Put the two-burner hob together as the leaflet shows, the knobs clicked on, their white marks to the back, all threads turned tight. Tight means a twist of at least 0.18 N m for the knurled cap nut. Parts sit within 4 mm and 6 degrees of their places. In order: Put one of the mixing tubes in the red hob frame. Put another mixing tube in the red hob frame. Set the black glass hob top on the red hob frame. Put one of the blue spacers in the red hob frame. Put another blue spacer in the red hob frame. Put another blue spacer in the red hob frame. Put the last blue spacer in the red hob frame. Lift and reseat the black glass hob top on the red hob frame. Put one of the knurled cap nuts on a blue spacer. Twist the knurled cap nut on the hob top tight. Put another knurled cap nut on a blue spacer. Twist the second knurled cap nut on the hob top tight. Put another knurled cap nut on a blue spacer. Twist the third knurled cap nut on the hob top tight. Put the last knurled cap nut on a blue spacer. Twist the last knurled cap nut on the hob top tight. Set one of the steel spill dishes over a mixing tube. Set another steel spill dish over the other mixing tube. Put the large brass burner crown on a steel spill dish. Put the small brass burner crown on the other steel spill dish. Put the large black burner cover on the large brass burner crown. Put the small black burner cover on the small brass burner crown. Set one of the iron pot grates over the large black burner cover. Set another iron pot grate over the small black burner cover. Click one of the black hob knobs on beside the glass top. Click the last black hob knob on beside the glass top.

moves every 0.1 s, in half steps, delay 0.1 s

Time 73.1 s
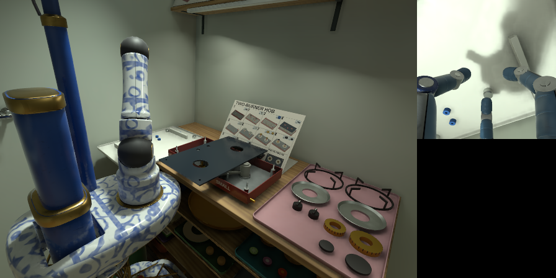C522 R421611514499600499403500522042t500472647i526515647m474515647e440503447

R587504543501496498500t500507498i491495497m509495497e522512521
R586504545t500501500i498499500m502499500e527514524
R586502545501498498500t500502499i497498499m503498499
R587504543501496498500t500510497i488493495m512493495
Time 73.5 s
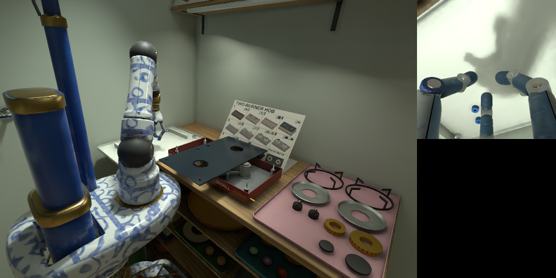C522 R440612524500600500402500520030t500477646i520511646m480512646e446507453

R587504543t500501501i499500501m501499501
R586502545500498500500t500502500i496498499m504497499
R586502545500496500500t500495502i506503503m494503503
R587504543501496498500
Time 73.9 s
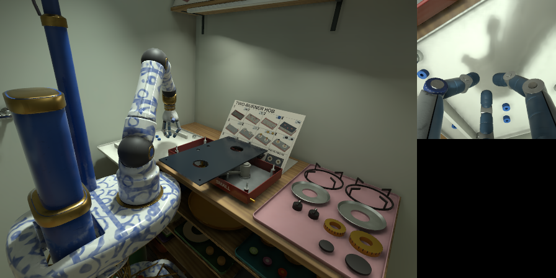C522 R460613534499600499401499517024t500479646i517510646m483510646e454513460

R587504543
R586504545501498498500
R581506542501496498500
R573510538
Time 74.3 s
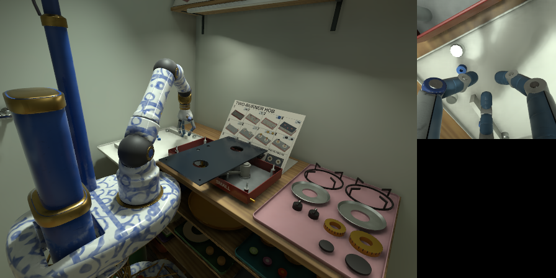C522 R476614543500600499401500515029t500477646i519511646m481511647e463522467

R548516525
R525522513
R509514504
hold
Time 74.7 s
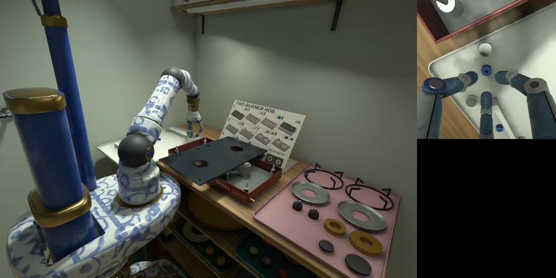C522 R483618546500600500401500515029t500477646i520511647m480511647e466528471

hold
hold
R498518499500498500500
R498534499
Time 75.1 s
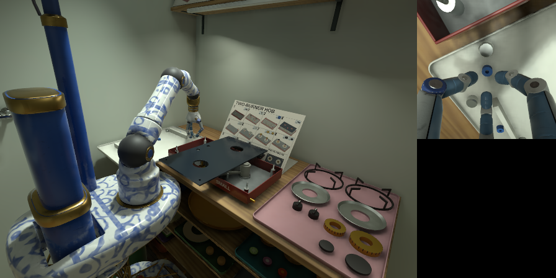C522 R483619546500600500401500514029t500477646i520511647m480511647e466528471

R500538500
R498534499
R498526499
R500518500
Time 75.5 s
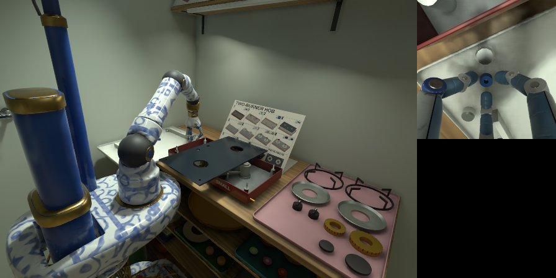C522 R483627546500600500401500514029t500477646i520511647m480511647e467531473

hold
hold
Rt500502500i498499500m502499500
Rt500508500i493496500m507496500
Rt500512500i490495500m510494500
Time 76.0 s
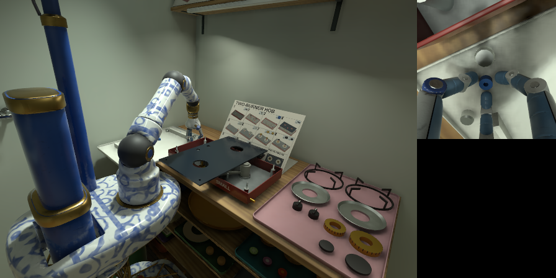C522 R483628546500600500401500514025t500480646i518510646m482510647e467531473

Rt500502500i499499500m502499500
Rt500503498i495497497m505497497
Rt500504497i494496496m507496496
Rt500506498i493496497
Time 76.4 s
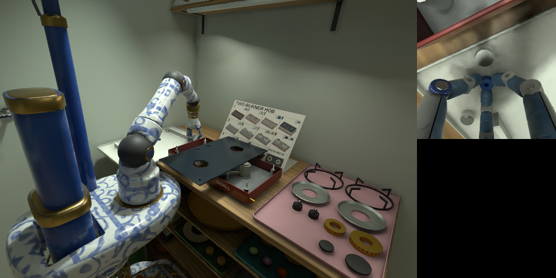C522 R483628546500600500401500514015t500484646i514508646m487508646e467531473

Rt500505498
R500502500
hold
hold
R500478500
